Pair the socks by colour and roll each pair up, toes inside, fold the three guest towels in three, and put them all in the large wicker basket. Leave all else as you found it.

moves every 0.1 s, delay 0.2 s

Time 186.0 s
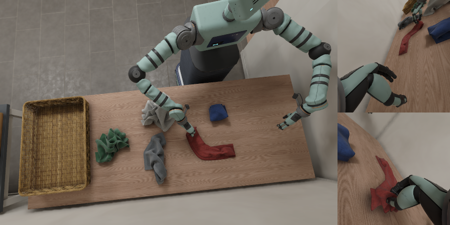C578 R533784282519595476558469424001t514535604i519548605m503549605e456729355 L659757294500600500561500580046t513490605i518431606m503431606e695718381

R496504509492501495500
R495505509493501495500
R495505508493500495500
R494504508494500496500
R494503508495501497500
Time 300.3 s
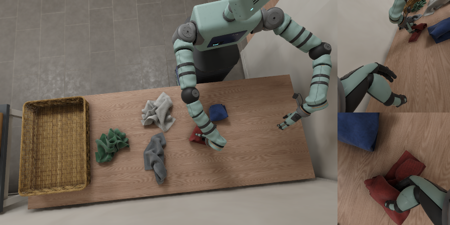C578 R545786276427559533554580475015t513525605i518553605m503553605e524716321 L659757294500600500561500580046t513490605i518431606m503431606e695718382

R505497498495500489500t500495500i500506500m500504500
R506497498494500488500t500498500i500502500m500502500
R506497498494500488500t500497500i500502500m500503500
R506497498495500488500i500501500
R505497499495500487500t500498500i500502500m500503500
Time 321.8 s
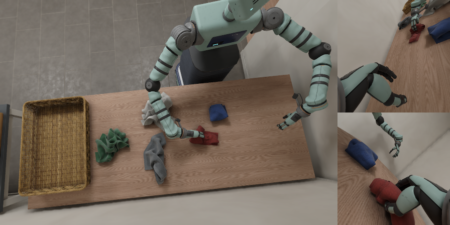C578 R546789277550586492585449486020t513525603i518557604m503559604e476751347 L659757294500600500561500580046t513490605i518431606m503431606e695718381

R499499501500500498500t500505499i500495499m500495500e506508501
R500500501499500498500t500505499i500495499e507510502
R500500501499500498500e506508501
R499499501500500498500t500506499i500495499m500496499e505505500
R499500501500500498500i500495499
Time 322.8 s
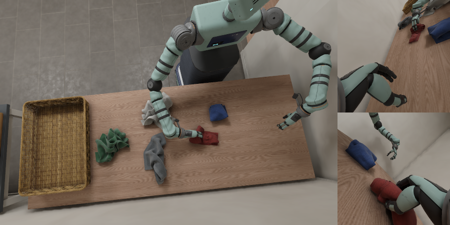C578 R546790277557581491580442487013t513528603i518553605m503554605e478757349 L659757294500600500561500580046t513490605i518431606m503431606e695718381

hold
hold
R501497501500500502500
R501495501501500506500
R502493501502500510500
R502491500502501512500
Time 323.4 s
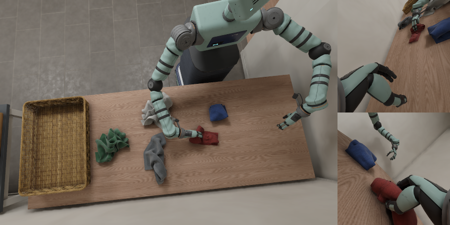C578 R546790277556583491582444487013t513528603i517553605m503553606e478756349 L659757294500600500561500580046t513490605i518431606m503431606e695718381

R503491500502501513500t500508498
R504492501502500514500
R504493501502500514500i500494499
R503494501503500514500
R503495501503500514500
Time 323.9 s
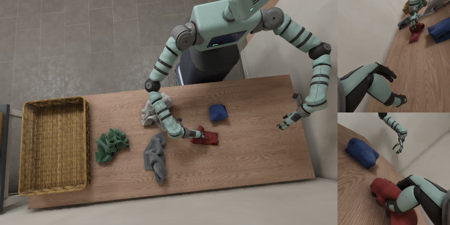C578 R547787277534594494593466485013t513527604i517553605m503552606e475746343 L659757294500600500561500580046t513490605i518431606m503431606e695718381

R503495500502500514500i500494498m501495498
R503495500502500513500t501510497
R503495500503500513500
R503495501503500514500
R503496501502500514500
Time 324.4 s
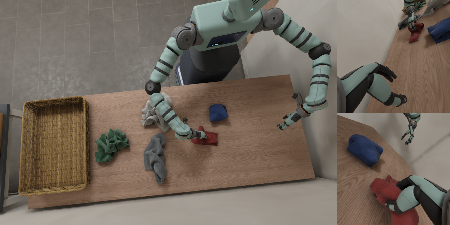C578 R548785277508600499598492483012t513527604i518551605m504552605e479737337 L659757294500600500561500580046t513490605i518431606m503431606e695718381

R504496500502500514500
R504496500502501514500
R504497500502501514500
R503497501503500514500
R503498501503500513500
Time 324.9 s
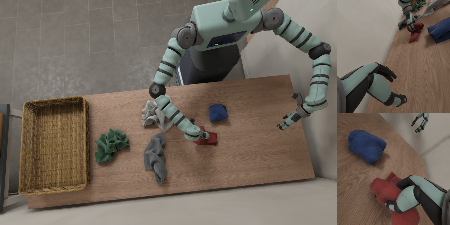C578 R549784276481598503597519483012t513527604i518551605m504551605e486730330 L659757294500600500561500580046t513490605i518431606m503431606e695718381

R504498500502500513500
R504498500502500514500
R503498501502500514500
R503498501502500514500
R504499500503501514500
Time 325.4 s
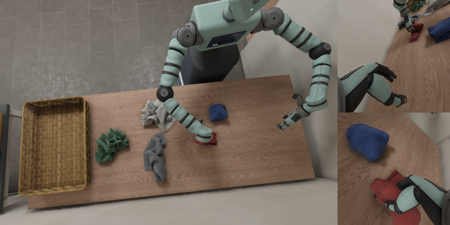C578 R550784276457590508588544484012t513527604i518551604m504551605e498725325 L659757294500600500561500580046t513490605i518431606m503431606e695718381

R504499500503501514500
R503499501502500514500
R503500500502500513500
R503501500502500513500
R503502501503500514500
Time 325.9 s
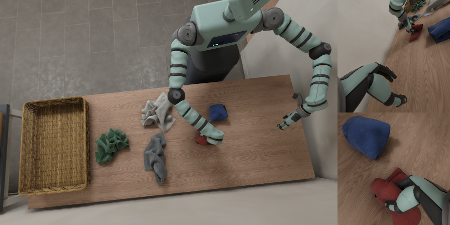C578 R551784276435575513573567486012t513526604i518551604m504551605e513723322 L659757294500600500561500580046t513490605i518431606m503431606e695718381

R503503501503500514500
R503505501502500514500
R503505500502500513500
R502504500501500510500
R500502503501500508500e547508519
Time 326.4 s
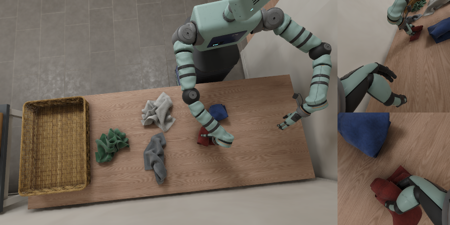C578 R553786275418554517553584490012t513526604i518551604m504551605e536726325 L659757294500600500561500580046t513490605i518431606m503431606e695718381

Re532505514
R498498504
hold
hold
hold
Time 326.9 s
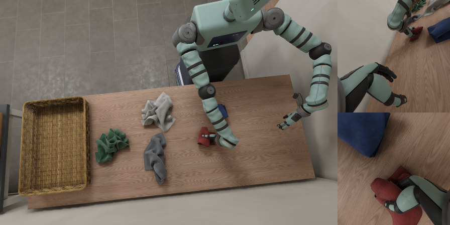C578 R554787275413546518545589491012t513526604i518551604m504550605e548728329 L660757294500600500561500580046t513490605i518431606m503431606e695718381

hold
hold
hold
hold
R499499504500500499500
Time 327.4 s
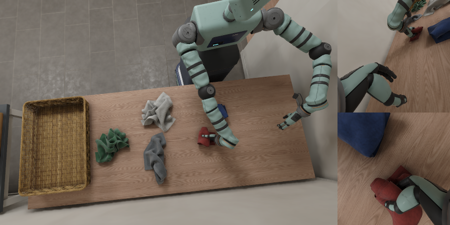C578 R554787275413546517545589491012t513526604i518551604m504550605e548728329 L660757294500600500561500580046t513490605i518431606m503431606e695718381

R500499503499500497500t500509497m500498499
R502499502499499495500t500508498i500496500
R502499503498499493500t500507498i500497499
R503499503498500492500t500505499i500499500m499500500
R503499502499500492500t500501500i500502500m500503501
R504498501499500492500t500497500i500506501m500506501e492503499
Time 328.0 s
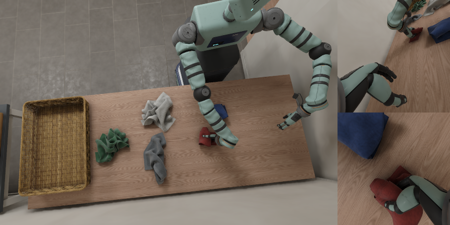C578 R556787274417554515553584489012t513526604i518551605m504550604e537725325 L660757294500600500561500580046t513490605i518431606m503431606e695718381

R504498501498500492500i500504500
R504498502498500492500t500494500i500507500m500508500
R504498501499500492500t500497500i500504500m500505500
R504498500499500491500t500494500i500508500m500509500
R504499501498500491500t500498500i500505500
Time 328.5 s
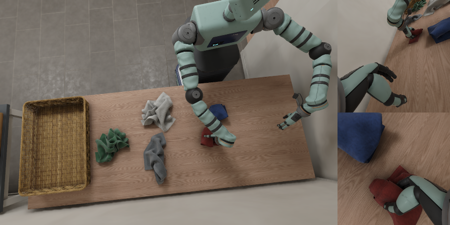C578 R559788274426566514565575487023t513521605i518557605m504556605e530725323 L660757294500600500561500580046t513490605i518431606m503431606e695718381

R504499501498500491500t500497500i500508500m499509500
R504498500499500491500m499508500
R504499500499501491500t500498500i500507500m499508500
R505499500498501492500t500498500i500507500m500507501
R505499500498500492500t500498500
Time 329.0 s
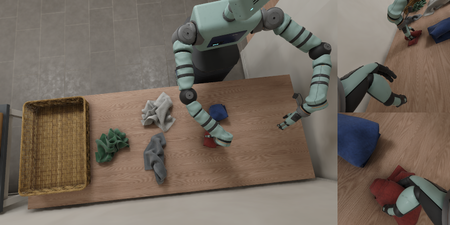C578 R562787273439578512577563485034t513517605i518563605m503564604e522725322 L659757294500600500561500580046t513490605i518431606m503431606e695718381

R504499500498500491500t500498500
R504499501499500491500i500504501
R504498501499500492500m500502501
R504498500498500492500t500499500m500501501
R504498500498500492500t500504500i500499500
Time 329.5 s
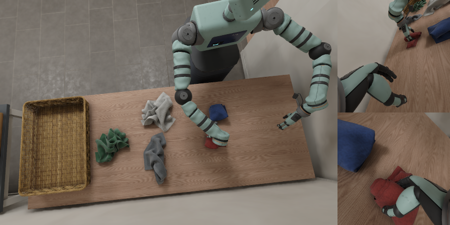C578 R566787273452587509586549483041t512514605i518567605m503569605e516726323 L659757294500600500561500580046t513490605i518431606m503431606e695718381

R503498500499500493500t501508499i500495499m500497499
R502498501499500495500t501512498i500492499m500496499
R501498501i500493499m500495499
Rt500504499i500496500
hold
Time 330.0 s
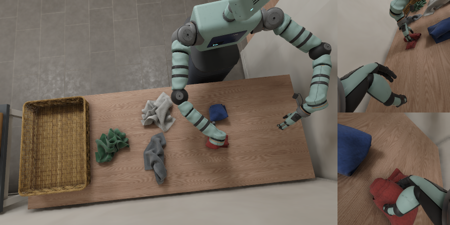C578 R568787272463593507591538482030t513522604i518563605m503567605e513728323 L659757294500600500561500580046t513490605i518431606m503431606e695718381

Rt500498501
Ri500501500m500499500
Rt500498501
hold
Rt500499500
R499498501500500499500
R500497501499500496500t500497500i500501500m500501500
R500497502498499491500t500495500i500502500
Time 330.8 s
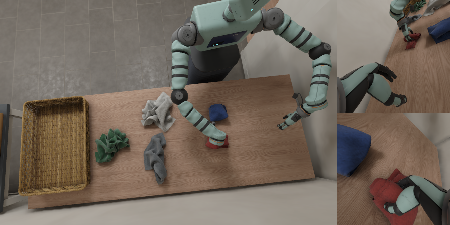C578 R569787272463593507591537482028t513522604i518562605m503563605e513728323 L659757294500600500561500580046t513490605i518431606m503431606e695718381

R501496501498499486500t500491500i500505500m500503500
R501495501497499484500t500494500i500503500m500501500
R501495501497499485500t500493500i500505500m500504500
R502496501498500487500t500496500i500502500m500502500
R503497501499500491500t500495500i500504500m500504500
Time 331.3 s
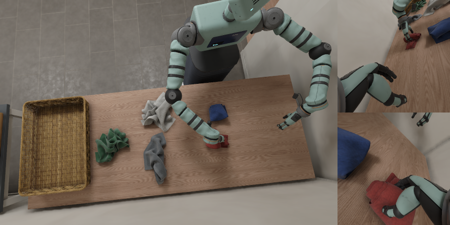C578 R570786272486599502597514483040t513513604i518566605m503566605e503732325 L659757294500600500561500580046t513490605i518431606m503431606e695718381

R502497500499500495500
R502498501t500496500i500504500m500504500
R502499501
R502499501t500496500i500504500m500504500
R502498501t500498500i500502500m500502500
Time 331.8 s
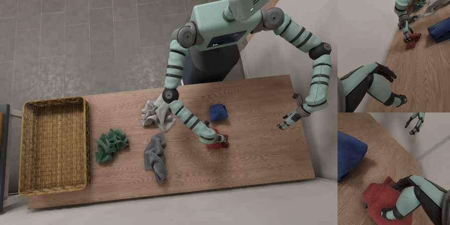C578 R572785272495600501598505482051t513508604i518571605m503571605e502735326 L659757294500600500561500580046t513490605i518431606m503431606e695718381

R502498501t500496500i500504500m500504500
R502499501t500498500i500502500m500502500
R502499500t500495500i500505500m500505500
Rt500498500i500502500m500502500
R501498501t500495500i500505500m500505500
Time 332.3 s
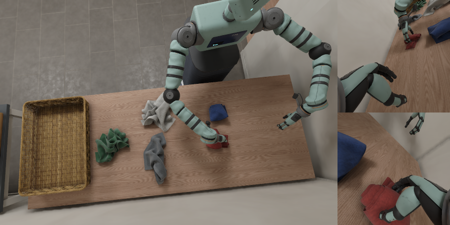C578 R574786271495600501598505482059t513504604i518575605m503575605e503735326 L659757294500600500561500580046t513490605i518431606m503431606e695718381

R501498501500500501500t500498500i500501500m500501500
R502499501t500495500i500505500m500505500
R502499501t500498500i500501500m500502500
R502499501t500495500i500505500m500506500
R502499501500500501500t500498500i500502500m500502500
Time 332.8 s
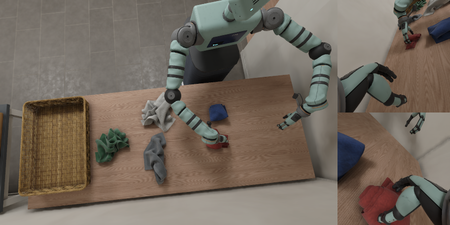C578 R575786271494600501598506482070t512498604i518581605m503581605e504734326 L659757294500600500561500580046t513490605i518431606m503431606e695718381

R502500500501500505500t500494500i500506500m501506500
R503502500501500508500t500498500i500502500m501502500
R503503501501500510500t500496499i500504499m500505500
R503502501502500510500t500498500i500501500m500502500
R503500501501500507500i500502500m500502500
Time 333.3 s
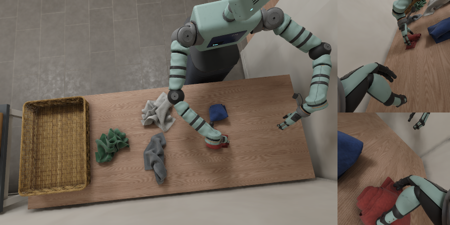C578 R576787271483599503597517483080t512493604i518586605m504586605e511732324 L659757294500600500561500580046t513490605i518431606m503431606e695718381

R502499501501500504500t500501500i500499500m500499500
R502498501500500503500
R502498501500500502500t500504501i500497500m500496500
R502499501500500502500t500506501i500497501m500498500
R502499501500500502500i500495500m500497500
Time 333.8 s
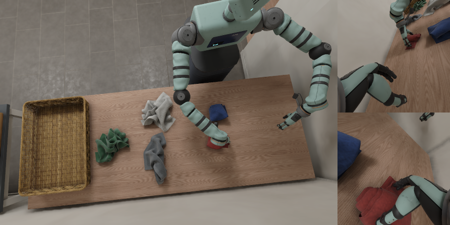C578 R578788271475597505595526483080t512493604i518585605m504585605e517731324 L659757294500600500561500580046t513490605i518431606m503431606e695718381

R502498501500500502500t500503501i500497501m500499501
R502498501t500506501i500495500m500498500
R501498501500500501500t500503500m500495500
R501498501501500502500t500502500i500499500m500499500
R502499501501500503500t500505500i500497500m500498500
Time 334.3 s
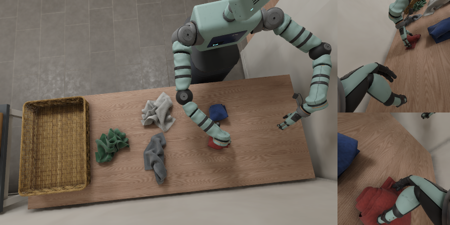C578 R579788271472596505594529483067t512500605i518579606m504581605e520730323 L659757294500600500561500580046t513490605i518431606m503431606e695718381

R503498501500500503500t500502500i500496500m500495500
R502498501500500503500i500497500
R502499501501500503500t500501499i500497499m500495500
R502498501501500503500i500497499m500495500
R502498501500500504500t500502500i500496500m500495500
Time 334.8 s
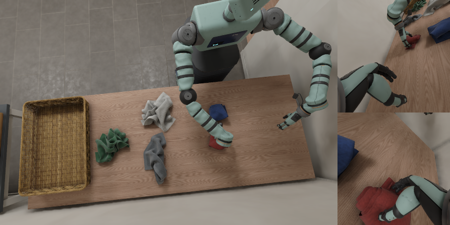C578 R581788270466594507592534484061t512502605i518575606m504575605e526729323 L659757294500600500561500580046t513490605i518431606m503431606e695718381

R501498501500500504500t500505500i500496500m500496500
R502499501501500504500t500505500i500495500m500495500
R502499501501500504500i500496500
R502498501500500503500t500504500i500497500m500496500
R501498502500499503500t500505500m500498500
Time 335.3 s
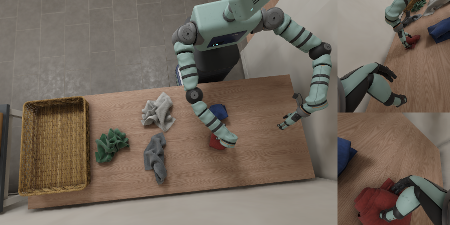C578 R582788270459591508590542484049t513507605i518569605m504569605e534727325 L660757294500600500561500580046t513490605i518431606m503431606e695718381

R500498502500500503500i500499500
Ri500497500m500499500
Ri500499500
Rt500503500i500498500m500499500
Rt500502500i500501500m500501500
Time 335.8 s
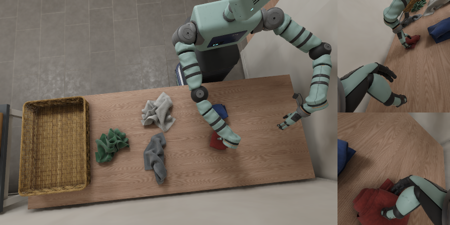C578 R583787270456589508588545484043t513511605i518566605m504566605e539726325 L660757294500600500561500580046t513490605i518431606m503431606e695718381

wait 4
R498498504
R497498504
hold
Rm500499500
hold
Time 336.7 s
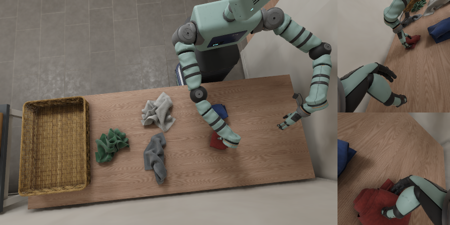C578 R583787270456589508588545484043t512512605i518567605m504567605e537726325 L660757294500600500561500580046t513490605i518431606m503431606e695718381

Rt501501500
hold
Rt501502500
hold
hold
hold
hold
hold
Rt500500499
hold
hold
hold
Rt500500501
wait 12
Rt499501500
hold
hold
hold
hold
Rt501501499
hold
hold
hold
hold
Rt500500501
R496498502
R491499502
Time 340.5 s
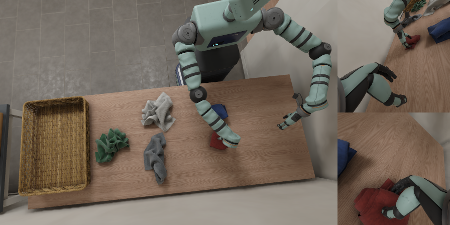C578 R583787270456589508588545484041t513513604i518567605m504567605e537726325 L660757294500600500561500580046t513490605i518431606m503431606e695718381

R485499503i500499500m500499500
R479498504t500501500
R476499505t500502500e473499496
R476499506t500507499i500496500m500498500
R477499507t500502500i500499500m500499500
